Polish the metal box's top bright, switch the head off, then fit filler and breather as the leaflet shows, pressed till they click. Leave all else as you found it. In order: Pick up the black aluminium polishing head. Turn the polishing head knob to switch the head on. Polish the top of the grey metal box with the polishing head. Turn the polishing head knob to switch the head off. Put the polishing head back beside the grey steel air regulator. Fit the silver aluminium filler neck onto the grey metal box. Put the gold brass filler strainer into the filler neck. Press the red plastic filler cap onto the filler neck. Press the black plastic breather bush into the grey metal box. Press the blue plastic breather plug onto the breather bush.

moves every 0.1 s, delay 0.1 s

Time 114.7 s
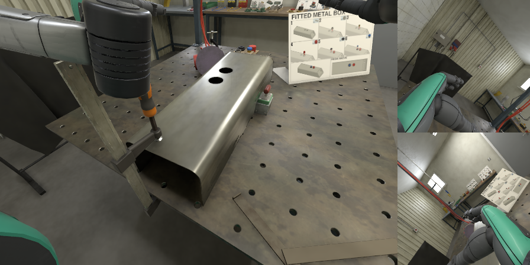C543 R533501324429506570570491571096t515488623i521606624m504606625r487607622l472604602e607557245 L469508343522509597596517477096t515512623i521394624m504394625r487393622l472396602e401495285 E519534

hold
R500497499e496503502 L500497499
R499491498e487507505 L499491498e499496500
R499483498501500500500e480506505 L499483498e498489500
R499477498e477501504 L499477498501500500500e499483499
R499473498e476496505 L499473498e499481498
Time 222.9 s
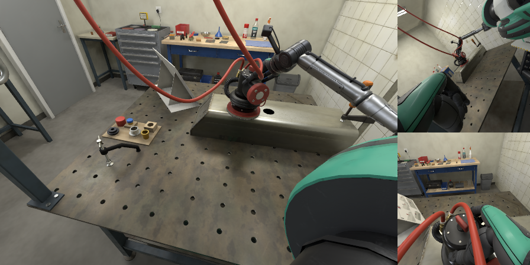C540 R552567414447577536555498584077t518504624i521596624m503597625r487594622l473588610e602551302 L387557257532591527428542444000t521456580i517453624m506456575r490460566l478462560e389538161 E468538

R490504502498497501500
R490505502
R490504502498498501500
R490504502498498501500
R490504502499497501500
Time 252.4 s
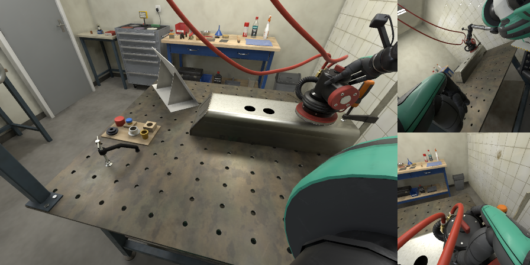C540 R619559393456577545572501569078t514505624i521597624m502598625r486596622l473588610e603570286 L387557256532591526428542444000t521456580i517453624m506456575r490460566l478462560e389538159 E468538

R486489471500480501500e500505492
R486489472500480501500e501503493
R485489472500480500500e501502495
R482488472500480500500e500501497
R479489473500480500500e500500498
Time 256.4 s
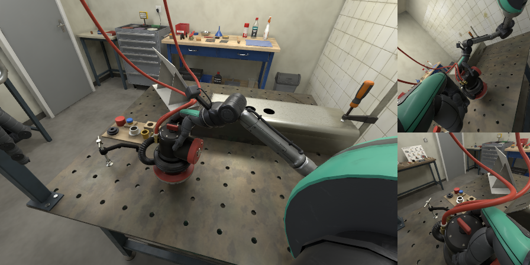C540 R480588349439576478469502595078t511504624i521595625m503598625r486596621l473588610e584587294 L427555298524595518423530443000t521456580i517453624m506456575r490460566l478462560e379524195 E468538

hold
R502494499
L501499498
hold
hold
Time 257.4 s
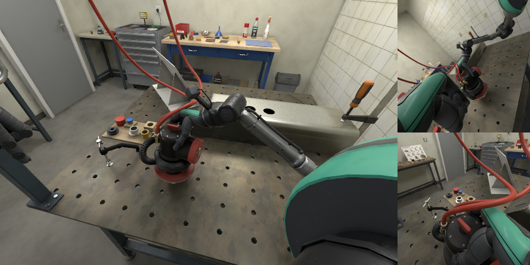C540 R481589350440577478469502595078t511504624i521595625m503598625r486596621l473588610e584587294 L427555298524595518423530443000t521456580i517453624m506456575r490460566l478462560e379523196 E468538

hold
hold
hold
hold
hold
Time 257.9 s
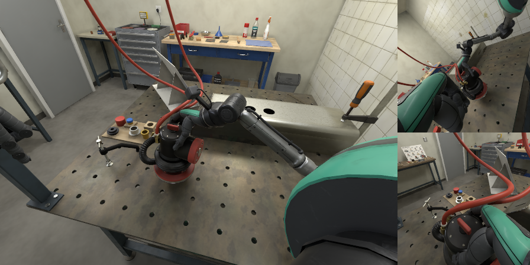C540 R481589350440577478469502595078t511504624i521595625m503598625r486596621l473588610e584587294 L427555298524595518423530443000t521456580i517453624m506456575r490460566l478462560e379523196 E468538

hold
hold
hold
hold
hold
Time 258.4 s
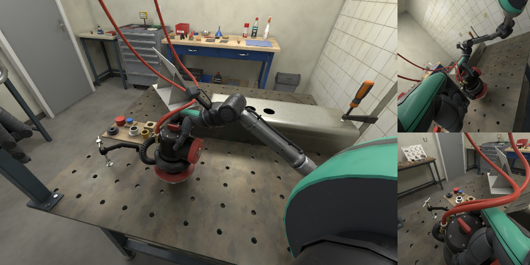C540 R481589350440577478469502595078t511504624i521595625m503598625r486596621l473588610e584587294 L427555298524595518423530443000t521456580i517453624m506456575r490460566l478462560e379523196 E468538

hold
hold
hold
hold
hold
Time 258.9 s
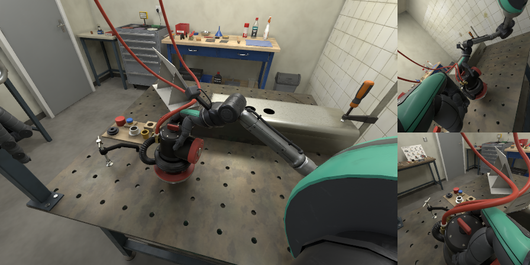C540 R481589350440577478469502595078t510504624i521595625m503598625r486596621l473588610e584587294 L427555298524595518423530443000t521456580i517453624m506456575r490460566l478462560e379523196 E468538

hold
hold
hold
hold
hold
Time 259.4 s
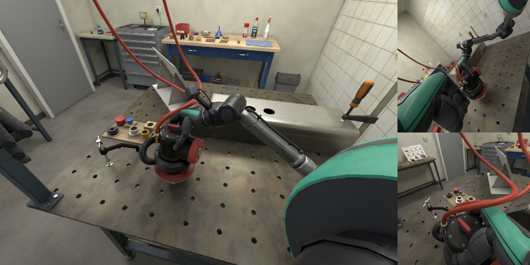C540 R481589350440577478469502595078t511504624i521595625m503598625r486596621l473588610e584587294 L427555298524595518423530443000t521456580i517453624m506456575r490460566l478462560e379523196 E468538

hold
hold
hold
hold
hold
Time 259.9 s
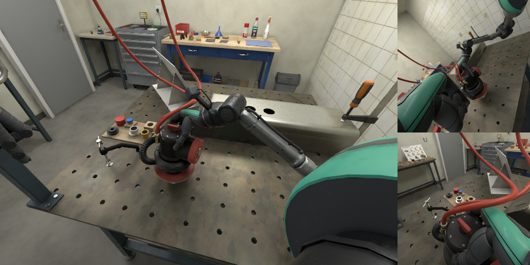C540 R481589350440577478469502595078t511504624i521595625m503598625r486596621l473588610e584587294 L427555298524595518423530443000t521456580i517453624m506456575r490460566l478462560e379523196 E468538

hold
hold
hold
hold
hold
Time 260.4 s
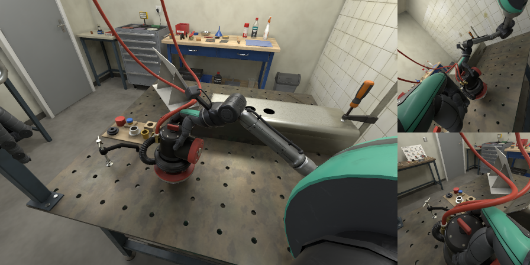C540 R481589350440577478469502595078t511504624i521595625m503598625r486596621l473588610e584587294 L427555298524595518423530443000t521456580i517453624m506456575r490460566l478462560e379523196 E468538

hold
hold
hold
hold
hold
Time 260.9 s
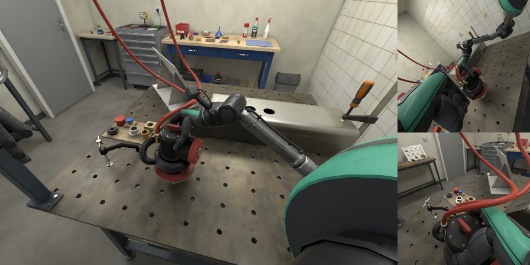C540 R481589350440577478469502595078t511504624i521595625m503598625r486596621l473588610e584587294 L427555298524595518423530443000t521456580i517453624m506456575r490460566l478462560e379523196 E468538

hold
hold
hold
hold
hold
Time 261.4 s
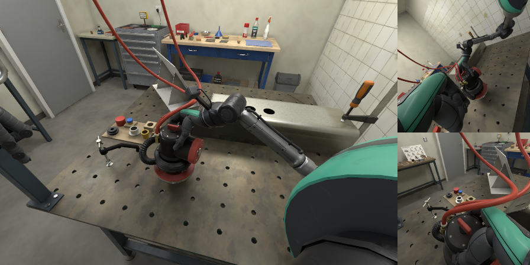C540 R481589350440577478469502595078t511504624i521595625m503598625r486596621l473588610e584587294 L427555298524595518423530443000t521456580i517453624m506456575r490460566l478462560e379523196 E468538

L517500513
L533501528499499501500
L541502536499498501500e507481544
L541501536
L541501535500498500500
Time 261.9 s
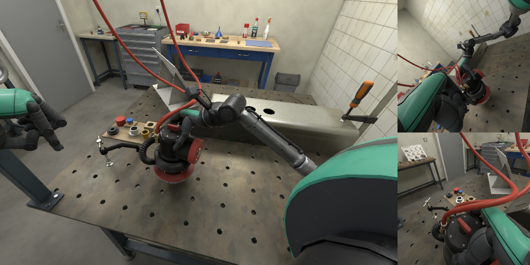C540 R481589350440577478469502595078t511504624i521595625m503598625r486596621l473588610e584587294 L438556308523596517424529442000t521456580i517453624m506456575r490460566l478462560e381519208 E468538

L541502534500497500500
L540502534501497501500
L540501535501498501500
L541502535501498500500
L540505535501498500500
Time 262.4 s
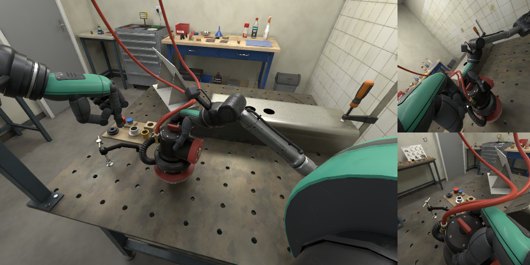C540 R481589350440577478469502595078t511504624i521595625m503598625r486596621l473588610e584587294 L459557327522596517425527440000t521456580i517453624m506456575r490460566l478462560e391512232 E468538

L536512533501498500500
L531519529
L525521523
L518519517
L510511509
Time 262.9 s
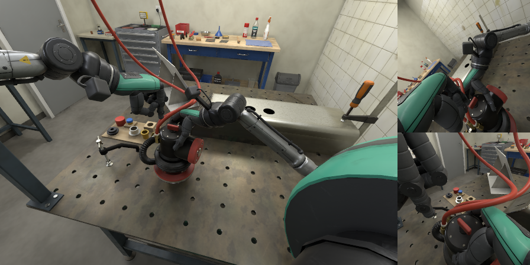C540 R481589350440577478469502595078t510504624i521595625m503598625r486596621l473588610e584587294 L477564344521596517426527438000t521456580i517453624m506456575r490460566l478462560e404513250 E468538

hold
hold
hold
hold
hold
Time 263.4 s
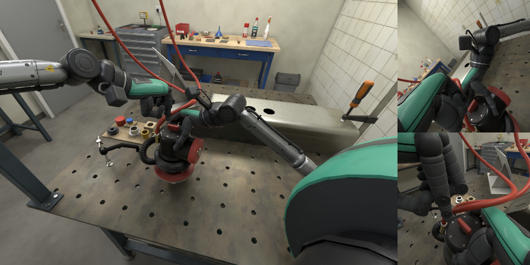C540 R481589350440577478469502595078t511504624i521595625m503598625r486596621l473588610e584587294 L479567346521596518426528438000t521456580i517453624m506456575r490460566l478462560e407515253 E468538

L501498498
hold
hold
hold
hold
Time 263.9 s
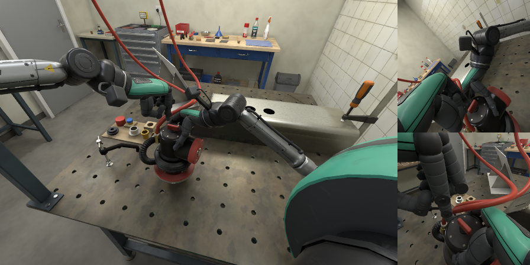C540 R481589350440577478469502595078t510504624i521595625m503598625r486596621l473588610e584587294 L479567346521596518426528438000t521456580i517453624m506456575r490460566l478462560e407515253 E468538

hold
hold
hold
hold
hold
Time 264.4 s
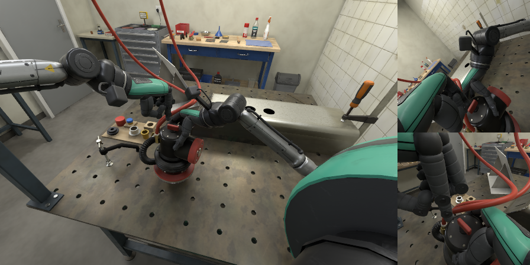C540 R481589350440577478469502595078t510504624i521595625m503598625r486596621l473588610e584587294 L479567346521596518426528438000t521456580i517453624m506456575r490460566l478462560e407515253 E468538

hold
hold
hold
hold
hold
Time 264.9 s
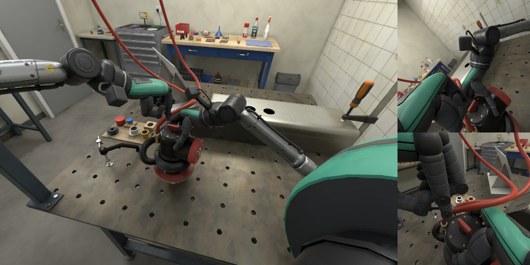C540 R481589350440577478469502595078t510504624i521595625m503598625r486596621l473588610e584587294 L479567346521596518426528438000t521456580i517453624m506456575r490460566l478462560e407515253 E468538

hold
hold
hold
hold
hold
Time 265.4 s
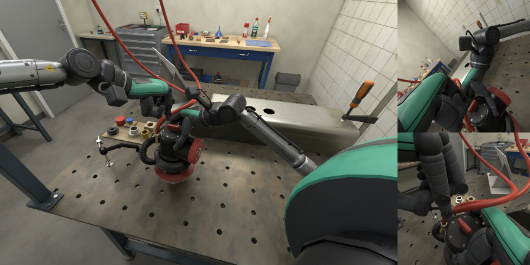C540 R481589350440577478469502595078t510504624i521595625m503598625r486596621l473588610e584587294 L479567346521596518426528438000t521456580i517453624m506456575r490460566l478462560e407515253 E468538

hold
hold
hold
hold
hold
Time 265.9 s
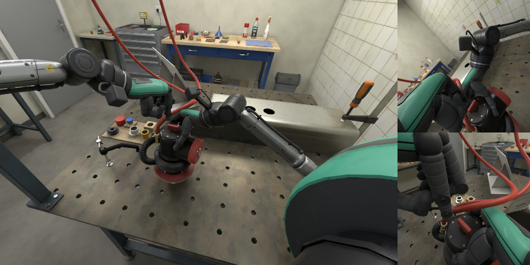C540 R481589350440577478469502595078t510504624i521595625m503598625r486596621l473588610e584587294 L479567346521596518426528438000t521456580i517453624m506456575r490460566l478462560e407515253 E468538

hold
hold
hold
hold
hold
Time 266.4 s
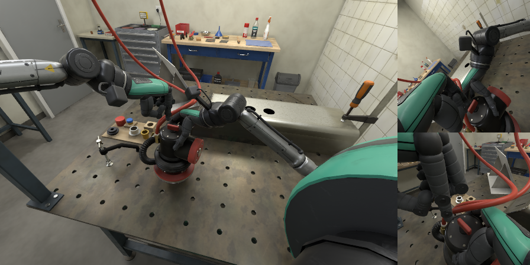C540 R481589350440577478469502595078t510504624i521595625m503598625r486596621l473588610e584587294 L479567346521596518426528438000t521456580i517453624m506456575r490460566l478462560e407515253 E468538

hold
hold
hold
hold
hold
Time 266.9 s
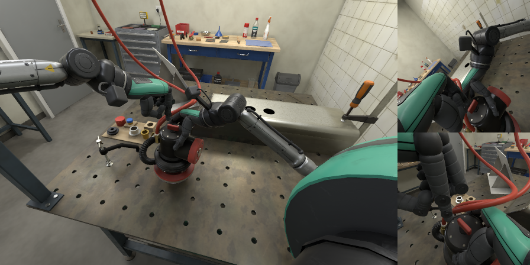C540 R481589350440577478469502595078t510504624i521595625m503598625r486596621l473588610e584587294 L479567346521596518426528438000t521456580i517453624m506456575r490460566l478462560e407515253 E468538

hold
hold
hold
hold
hold
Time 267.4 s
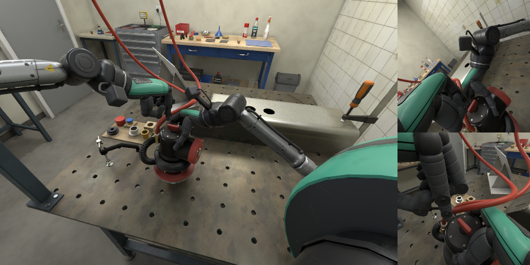C540 R481589350440577478469502595078t510504624i521595625m503598625r486596621l473588610e584587294 L479567346521596518426528438000t521456580i517453624m506456575r490460566l478462560e407515253 E468538

L499513500
L497525502
L497526501
L498519500
L500511498
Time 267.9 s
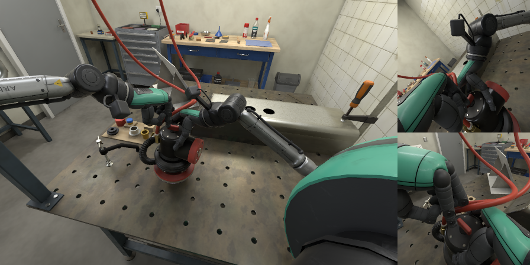C540 R481589350440577478469502595078t510504624i521595625m503598625r486596621l473588610e584587294 L478575347521596518426528438000t521456580i517453624m506456575r490460566l478462560e407519255 E468538

L500506498
Rt510561480 L497502501m500501499
L495501504
L496500507
L497500507
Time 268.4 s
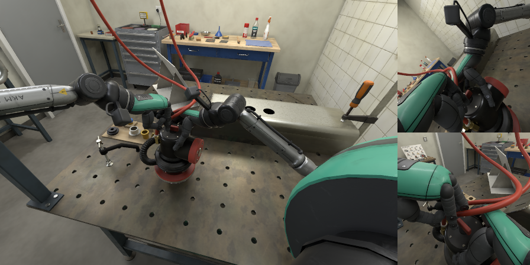C540 R481589350440577478469502595078t510504624i521595625m503598625r486597621l473588610e584587294 L477578349521596518426528438000t521456580i517453624m506456574r490460566l478462560e407522256 E468538

L499499508m500501500
L501499508i499497501
L504499507
L506499506
R501494497501500500500 L508499505i499494502
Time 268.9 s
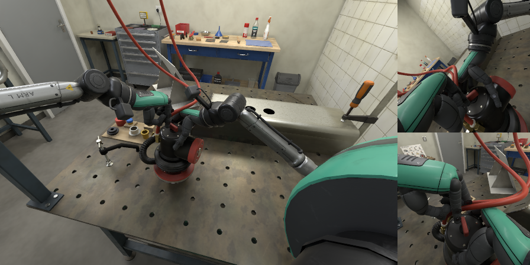C540 R481589350440577478469503595078t511505624i520596625m502598625r486597621l473588610e584587294 L477579353521596518426527438000t521456580i518456623m506457574r490460566l478462560e410524258 E468538

L510499504
L511499501
L512499499500500500500m500499501
hold
L507498498i498491503m500498502
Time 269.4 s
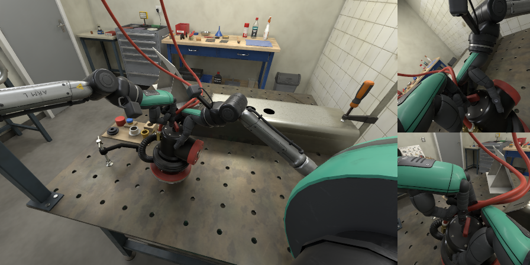C540 R482589351439576479470503595078t510505624i520596625m502599626r486596621l473588610e584587294 L481579355521596518427527438000t521457580i518458622m506458573r490460566l478462560e413524260 E468538

Li498490503
L504497498i498489504
L501492498
L497485498i498489503
L498475499i498488503m499498502
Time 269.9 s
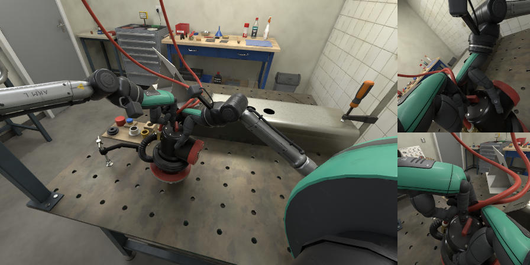C540 R482589351438576479470503595078t510505624i520596625m502599626r486596621l473588610e584587293 L481579355521596518427528438000t521457580i518456623m506457573r490460566l478462560e413524260 E468538

L501468499i498488503
L503475499i498488503
L502490498m500501500
Li499494501m501501499
Li500497501
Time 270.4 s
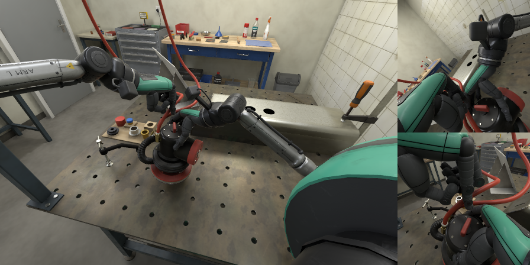C540 R481589350439577478469502595078t510505624i521596625m502598626r486596621l473588610e584587294 L481569355521596518426527438000t521456580i516446626m506455575r490460566l478462560e413519259 E468538

R501494498501500500500 Li500499500
Li500499500
Li500502499
Li500503499
hold
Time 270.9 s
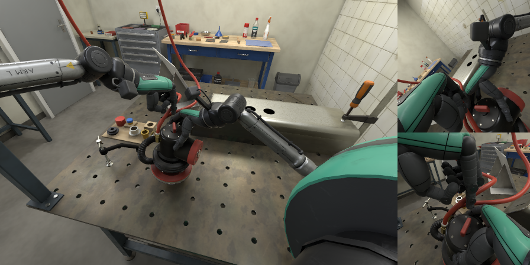C540 R481589350439577479469502595078t510505624i521596625m502598626r486596621l473588610e584587294 L481569355521596518426527438000t521456580i516446626m507456575r490460566l478462560e413519259 E468538

Li500503500
Li500501500
Li500502500
Li501504499
Li501505499
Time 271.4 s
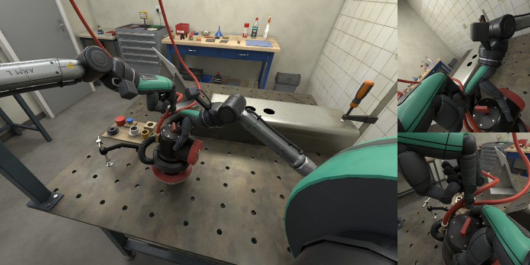C540 R481589350440577479469502595078t510505624i521596625m502598626r486596621l473588610e584587294 L481569355521596518426527438000t521456580i517448626m507456575r490460566l478462560e413519259 E468538

Li501504499
hold
hold
hold
Li499500500
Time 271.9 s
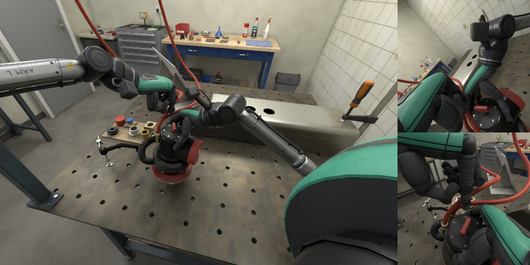C540 R481589350440577479469502595078t510505624i521596625m502598626r486596621l473588610e584587294 L481569355521596517426527438000t521456580i518453624m507456575r490460566l478462560e413519259 E468538

hold
hold
hold
Li499500500
hold
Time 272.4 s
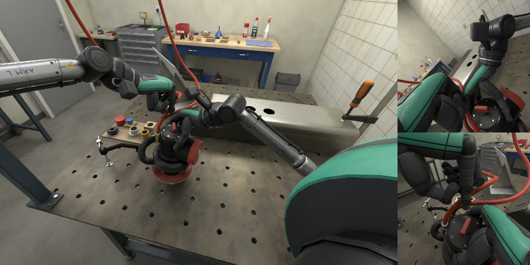C540 R481589350440577479469502595078t510505624i521596625m502598626r486596621l473588610e584587294 L481569355521596517426527438000t521456580i517453624m507456575r490460566l478462560e413519259 E468538

Li499499500
hold
hold
hold
hold
